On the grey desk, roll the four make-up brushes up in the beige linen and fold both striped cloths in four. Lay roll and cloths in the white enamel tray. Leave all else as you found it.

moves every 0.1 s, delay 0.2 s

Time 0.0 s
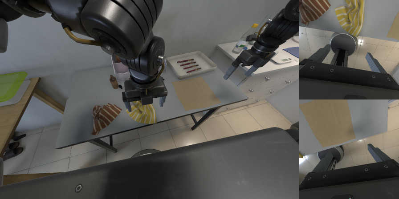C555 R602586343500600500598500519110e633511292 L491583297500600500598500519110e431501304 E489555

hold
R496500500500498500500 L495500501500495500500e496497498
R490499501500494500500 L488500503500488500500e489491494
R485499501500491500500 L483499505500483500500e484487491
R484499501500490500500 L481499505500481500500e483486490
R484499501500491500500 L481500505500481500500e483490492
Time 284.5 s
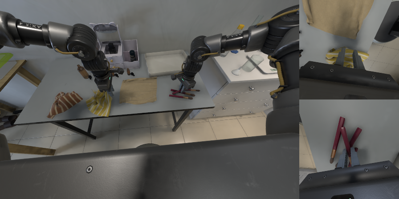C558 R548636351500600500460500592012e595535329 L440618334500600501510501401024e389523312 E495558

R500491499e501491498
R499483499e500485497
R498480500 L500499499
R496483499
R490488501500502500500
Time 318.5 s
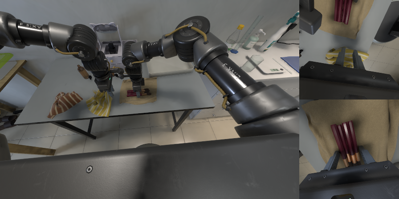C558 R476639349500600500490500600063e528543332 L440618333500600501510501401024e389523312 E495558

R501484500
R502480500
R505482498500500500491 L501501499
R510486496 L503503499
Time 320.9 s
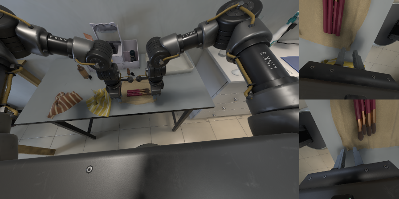C558 R502629336500600500490500600024e557534336 L451629330500600501510501401024e399530318 E495558

R501505497 L498506500
R502511494 L497512500
R503514494 L497515499499500500500
R502512496 L498513499
R501511498 L499511500
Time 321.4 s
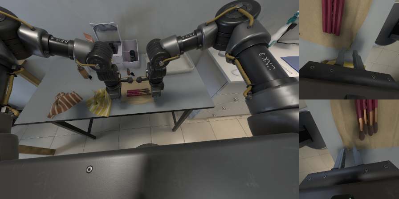C558 R502631335500600500490500600024e557536337 L450631330500600501510501401024e398532318 E495558

R501510499 L500510500
R500510499 L500509500
R500509500 L500509500
R500508500 L500508500
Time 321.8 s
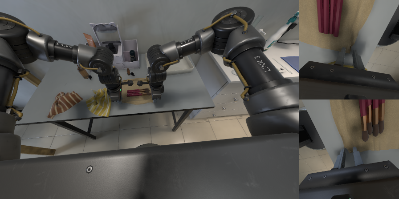C558 R503636333500600500490500600024e557539337 L449636330500600500510500401024e398536319 E495558

R500506500 L500507499
hold
R500501500 L500501500
hold
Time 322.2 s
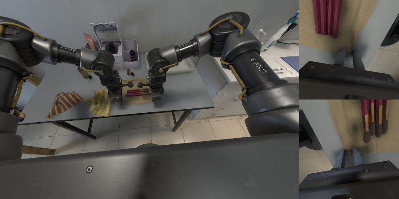C558 R503639333500600500490500600024e557542337 L449639330500600500510500401024e398539319 E495558

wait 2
R500500501500500500495 L500501501500500499496
R500500502500500500490 L500501502500500499491
R500500503 L500501502
R500500503500500500490 L500501502499500500491
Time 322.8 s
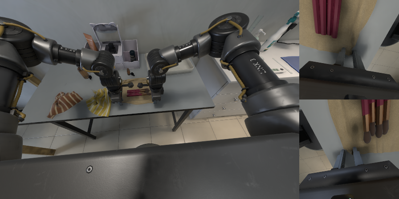C558 R503639334500600500490500600024e556542337 L449639330500600500510500401023e398539319 E495558

R500500503 L500501502
R500500502500500500496 L500501503500501500497
R499500502 L499501503
R499500503 L499501502500500500495
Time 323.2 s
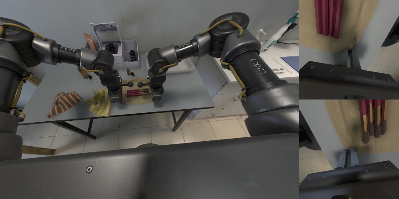C558 R503639335500600500490500600011e557542337 L449639331500600500510500401010e398539319 E495558

L499501502
R500501503 L500501502
L500501502
R500500501
